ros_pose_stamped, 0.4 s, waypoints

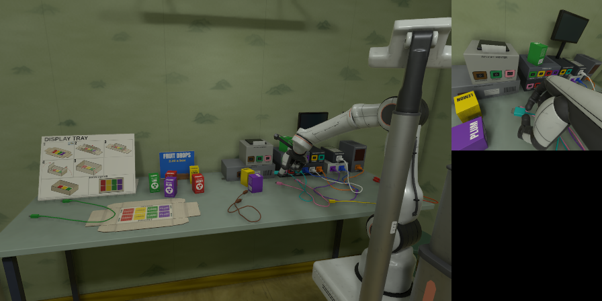R 649 119 900, 26 30 -92, 79 -61 3, 3, tips 24 49 154, 26 83 156, 9 64 89, -15 61 79, -31 60 72. Base. Camera -563 670 1391, 94 -21 -27, -21 -98 1
pose: {position: {x: 0.6494, y: 0.1187, z: 0.9003}, orientation: {x: -0.878, y: -0.434, z: -0.188, w: 0.077}}
gripper: {position: 0.0033}
thumb: {thumb_x: 0.0244, thumb_y: 0.0488, thumb_z: 0.1538}
index: {index_x: 0.0256, index_y: 0.0826, index_z: 0.1559}
middle: {middle_x: 0.0093, middle_y: 0.0644, middle_z: 0.0887}
ring: {ring_x: -0.0146, ring_y: 0.0612, ring_z: 0.0794}
little: {little_x: -0.0312, little_y: 0.0599, little_z: 0.0720}
base: {forward: 0.0000, left: 0.0000, turn_left: 0.000}

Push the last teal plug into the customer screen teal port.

pose: {position: {x: 0.6101, y: 0.0781, z: 0.9761}, orientation: {x: -0.916, y: -0.359, z: -0.165, w: 0.064}}
gripper: {position: 0.0000}
thumb: {thumb_x: 0.0287, thumb_y: 0.0748, thumb_z: 0.1408}
index: {index_x: 0.0312, index_y: 0.0576, index_z: 0.1409}
middle: {middle_x: 0.0093, middle_y: 0.0644, middle_z: 0.0886}
ring: {ring_x: -0.0150, ring_y: 0.0617, ring_z: 0.0790}
little: {little_x: -0.0305, little_y: 0.0598, little_z: 0.0720}
base: {forward: 0.0001, left: 0.0000, turn_left: 0.000}
